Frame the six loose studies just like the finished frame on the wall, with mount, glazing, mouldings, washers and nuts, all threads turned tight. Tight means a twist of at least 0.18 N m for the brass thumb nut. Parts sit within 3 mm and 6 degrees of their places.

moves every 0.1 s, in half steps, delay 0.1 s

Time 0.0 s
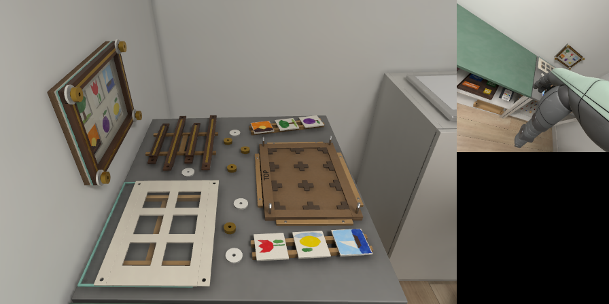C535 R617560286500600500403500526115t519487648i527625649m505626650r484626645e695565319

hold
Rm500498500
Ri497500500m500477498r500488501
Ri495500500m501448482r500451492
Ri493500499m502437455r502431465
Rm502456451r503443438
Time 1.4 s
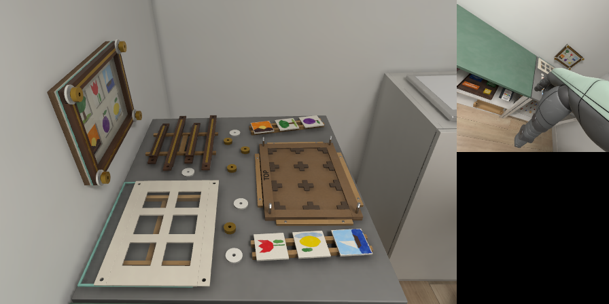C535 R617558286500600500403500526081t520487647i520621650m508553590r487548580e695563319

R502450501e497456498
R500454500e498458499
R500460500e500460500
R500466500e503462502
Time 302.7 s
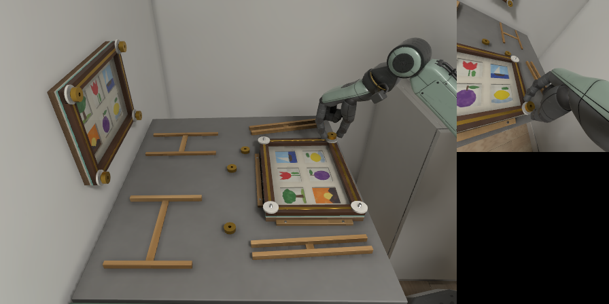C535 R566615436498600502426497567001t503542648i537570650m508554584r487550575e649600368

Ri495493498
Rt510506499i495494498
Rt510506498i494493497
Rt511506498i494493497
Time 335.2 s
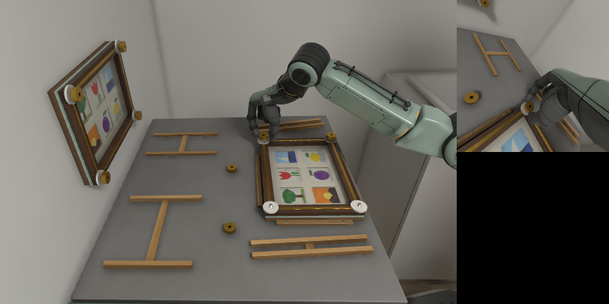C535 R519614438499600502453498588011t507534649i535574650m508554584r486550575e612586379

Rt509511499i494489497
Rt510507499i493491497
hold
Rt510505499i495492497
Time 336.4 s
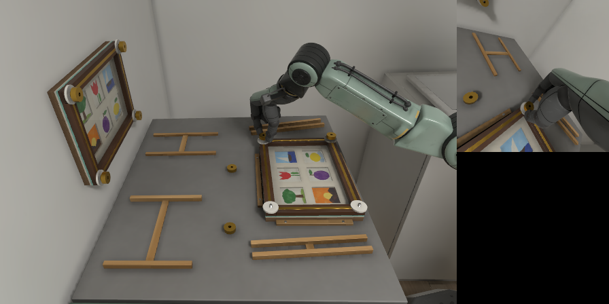C535 R520614439499600502453498588009t519535648i523573650m508554584r486550575e612586379

Rt502495500i499504500
Rt499496499i501503499
Rt491499500i507501500
Rt485504500i514497500
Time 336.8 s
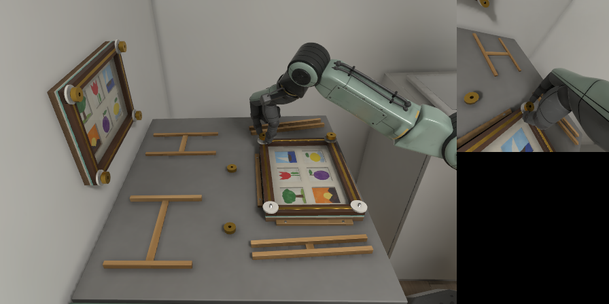C535 R519614438499600502453498588016t522531648i521577650m508554584r486550575e612586379

Rt483508500i515493500
Rt490509500i510491500
Rt499510499i501491499
Rt507511499i495489498
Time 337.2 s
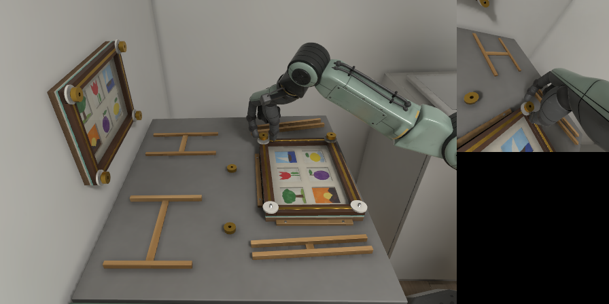C535 R519614438499600502453498588006t503537648i538571650m508554584r486550575e612586379

Rt509511499i493489497
Rt509505500i495492498
Rt509505499i494493497
Rt510505499
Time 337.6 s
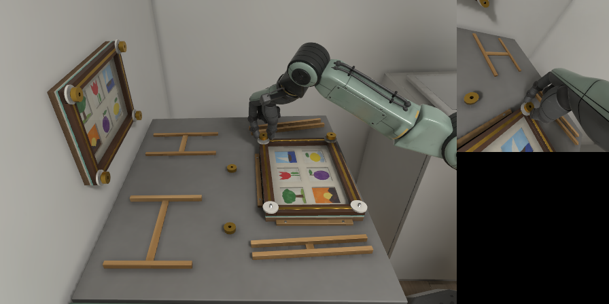C535 R519614438499600502453497588000t506543648i536566650m508554584r486550575e612586379

Rt510505498i493493496
Rt511506498i493493496
Rt512507497i493492496
Rt512509497i494491496
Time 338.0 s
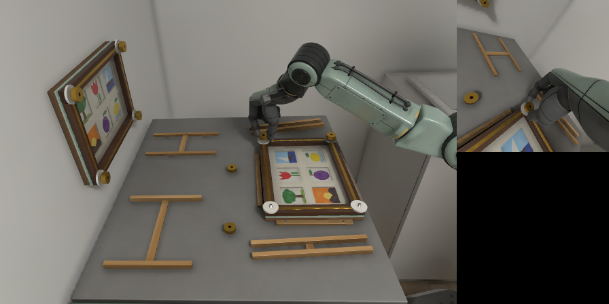C535 R519614438499600502453498588005t511538648i530571650m508554584r486550575e612586379

R500500500t511510497i496490497
hold
Rt504499500i498502500
Rt502496500i498505500
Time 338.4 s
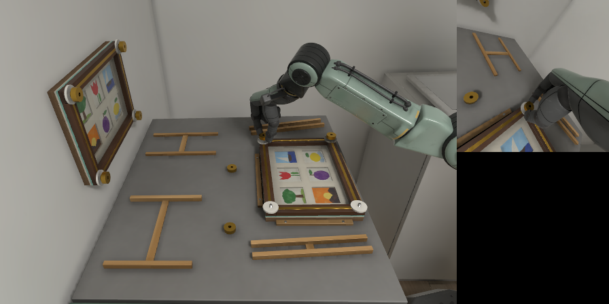C535 R520614438499600502453498588009t520535648i522573650m508554584r486550575e612586379

Rt501496499
Rt495498500i505503500
Rt488502500i512498500
Rt484506500i516494500
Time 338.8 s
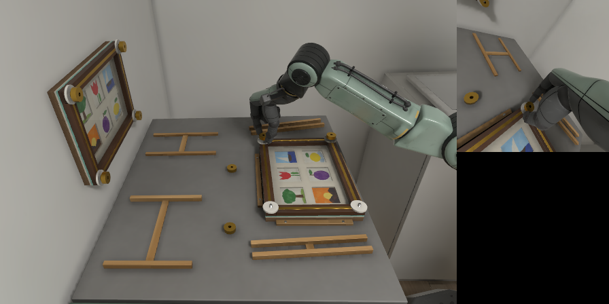C535 R519614438499600502453498588016t520531648i522578650m508554584r486550575e612586379

Rt486508500i512492500
Rt495509500i504492499
Rt504510499i497490497
Rt509512499i493488497
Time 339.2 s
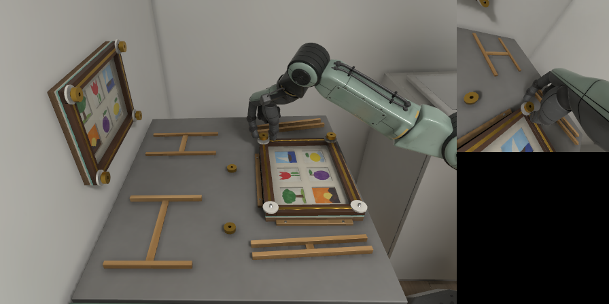C535 R519614438499600502453498588004t503539649i538570650m508554584r486550575e612586379

Rt509506500i494491498
Rt509506499i495492497
Rt510506499i495493497
Rt511506498i494493496
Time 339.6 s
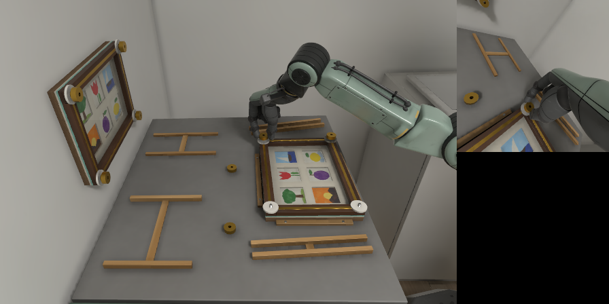C535 R519614438499600502454497589000t507541649i535567650m508554584r486550575e612586379

Rt512506498i493493496
Rt513507497i493492496
Rt513508497i493491496
Rt512510497i495490496
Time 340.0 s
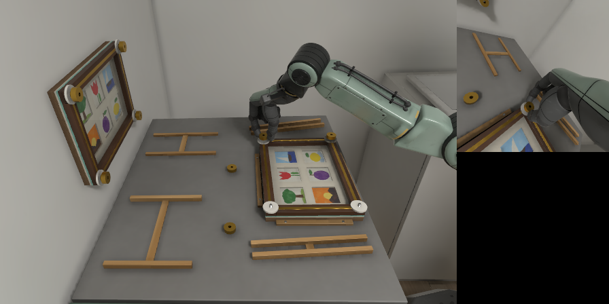C535 R519614438499600502453497588007t512537648i528572650m508554584r486550575e612586379

Rt510511497i497489497
Rt505499500i498501500
Rt503497500i499503500
Rt501495500i499505500
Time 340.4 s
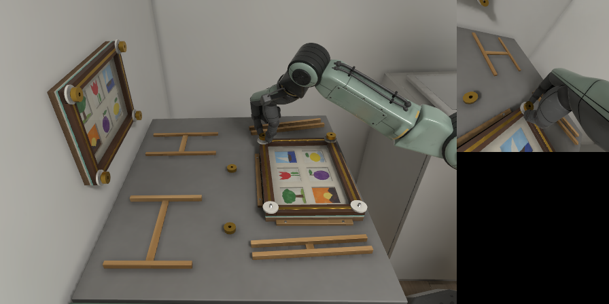C535 R520614439499600502453497588010t521535648i521574650m508554584r486550575e612586379

Rt498497500i502503500
Rt490500500i509500500
Rt484505500i514495500
Rt484509500i514492500
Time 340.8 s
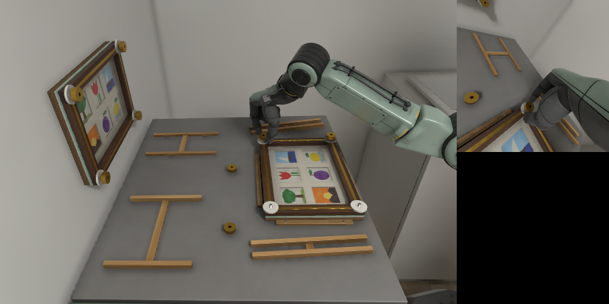C535 R519614438499600502453498588016t518531649i525577650m508554584r486550575e612586379

Rt492509499i508492499
Rt501510499i500491498
Rt508511499i495489497
Rt509510499i494489497
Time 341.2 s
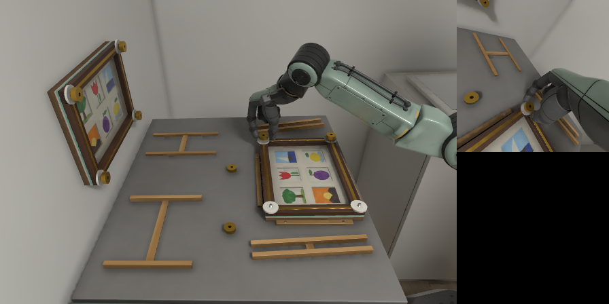C535 R519614438499600502453498588001t504541648i538568649m508554584r486550575e612586379

Rt509505500i495492498
Rt509504499i494493497
Rt510504499i493493497
R501502498t511505498i493493496
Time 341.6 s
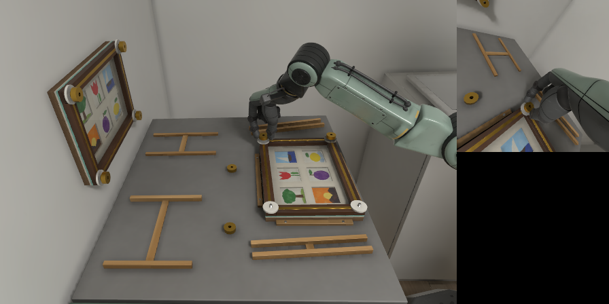C535 R519614438499600502453497588000t508542648i535568650m508554584r486550575e612586379

Rt511507498i493492496
Rt512508497i494492496
Rt511509497i494490496
R500500500t511510497
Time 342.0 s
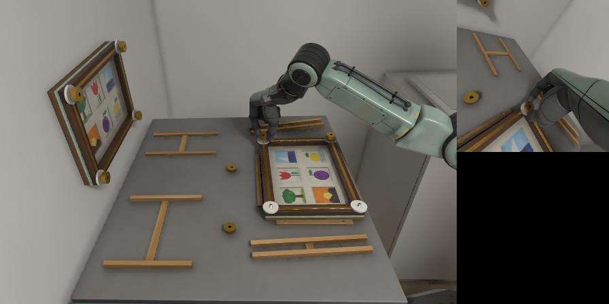C535 R520614438499600502453497588007t514537648i527572650m508554584r486550575e612586379

Ri498489497
Rt503498500i498502500
Rt502495500i499505500
Rt500495500
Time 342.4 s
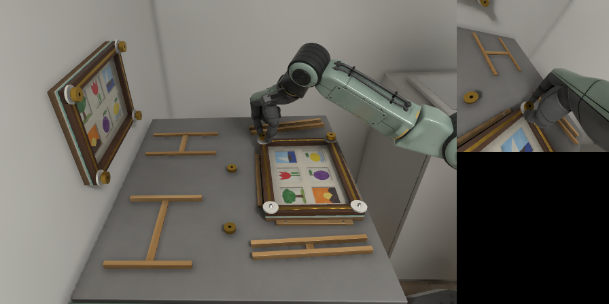C535 R520614438499600502453498588010t521535649i521574650m508554584r486550575e612586379

Rt493498500i506502500
Rt486503500i513498500
Rt483508500i515493500
Rt488509500i511492500
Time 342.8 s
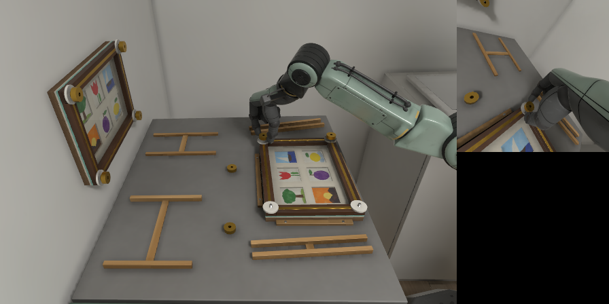C535 R519614438499600502453498588015t514531649i528577650m508554584r486550575e612586379

Rt497509499i503491499
Rt506510499i496490498
Rt509511499i493489497
Rt509506500i494492498
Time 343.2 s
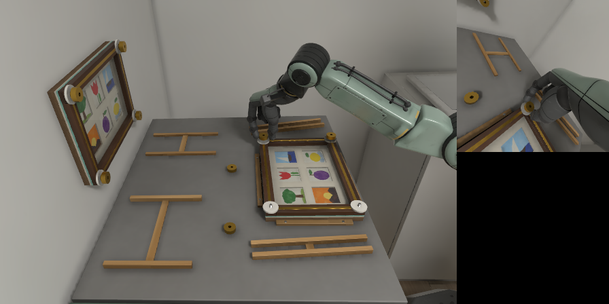C535 R519614438499600502453498588000t505542648i537567650m508554584r486550575e612586379

Rt509505499i495492497
Rt510505499i495492497
Rt511505498i494493496
Rt512506498i493493496
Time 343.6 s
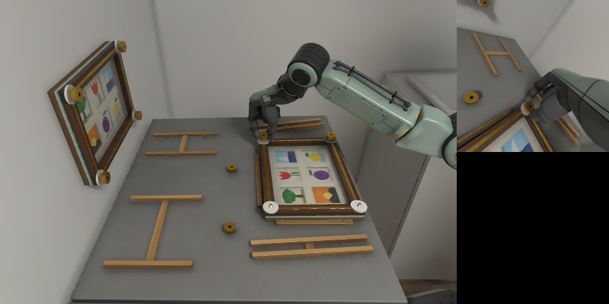C535 R519614438499600502453497588001t508541648i534568650m508554584r486550575e612586379

Rt513507497i493492496
Rt512509497i493491496
Rt512510497i495490496
hold
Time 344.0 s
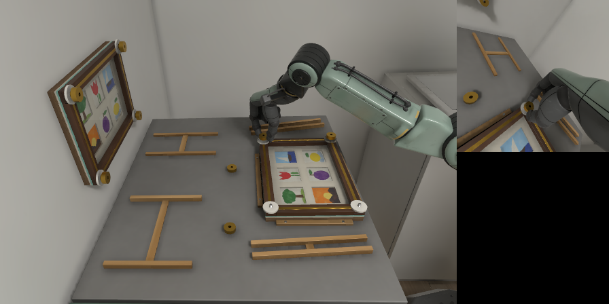C535 R520615439499600502454498588008t515536648i525573650m508554584r486550575e612586379

Rt504499500i498501500
Rt502496500i499504500
Rt501495500i499504500
Rt497497500i504503500
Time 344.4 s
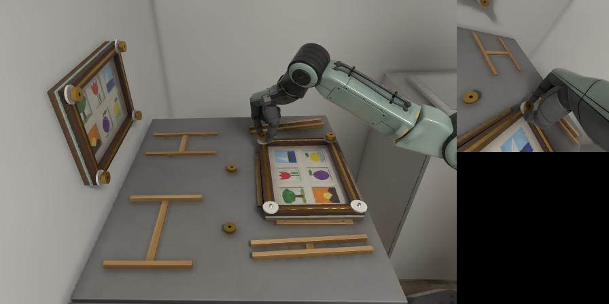C535 R520615438499600502453498588012t521534648i521575650m508554584r486550575e612586379

Rt489500500i510499500
Rt484506500i515494500
Rt485509500i514492500
Rt493509499i506492499
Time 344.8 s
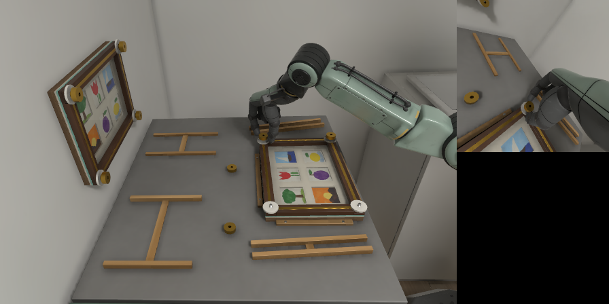C535 R519614438499600502453498588015t514531649i529577650m508554584r486550575e612586379

Rt502510499i498491498
Rt508511499i493489497
Rt510507500
Rt509505500
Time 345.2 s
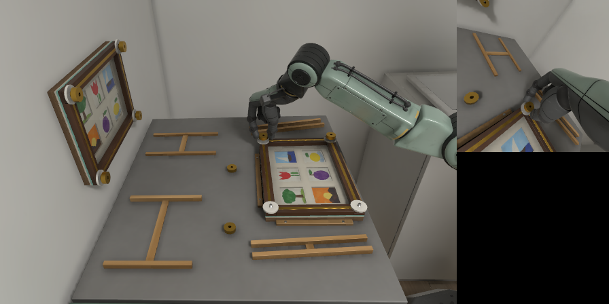C535 R519614438499600502453497588000t506543648i536568650m508554584r486550575e612586379

Rt510505499i495492497
Rt510505498i494492496
Rt510505498i492492496
Rt511506497i492492496
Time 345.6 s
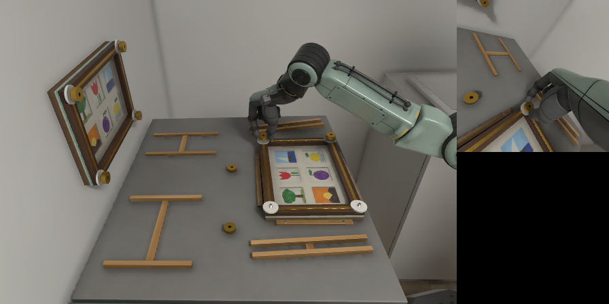C535 R519614438499600502453497588002t509541648i534569650m508554584r486550575e612586379

Rt511508497i493491496
Rt511509497i495490496
Ri497489497
Rt504499500i497500500
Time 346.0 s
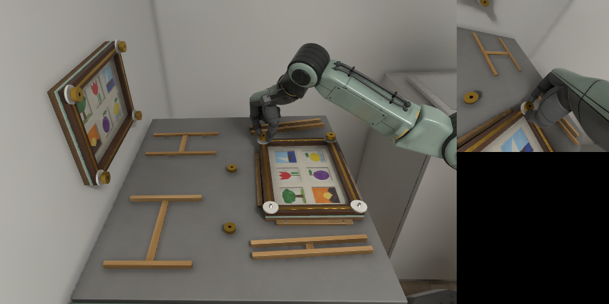C535 R520615438499600502453498588008t516536648i525573650m508554584r486550575e612586379

Rt503497500i499503500
Rt502495500i499505500
R500500500t499496500i501504500
Rt491499500i507501500
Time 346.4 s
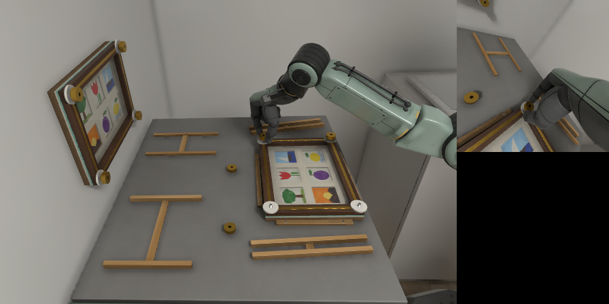C535 R519614438499600502453498588013t522532648i521576650m508554584r486550575e612586379

Rt485504500i514496500
Rt484508500i515492500
Rt490509499i510491499
Rt499510499i501491498
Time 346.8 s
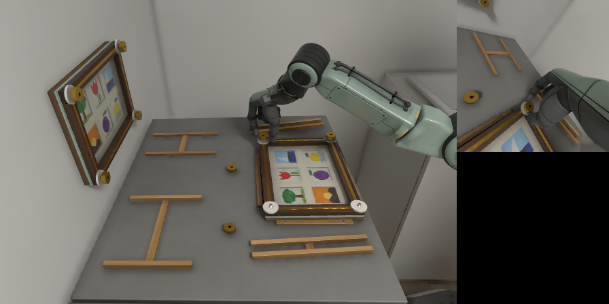C535 R519614438499600502453498588011t507534649i535574650m508554584r486550575e612586379

Rt507511499i495490497
Rt509511499i493489497
Rt509505500i494492498
hold
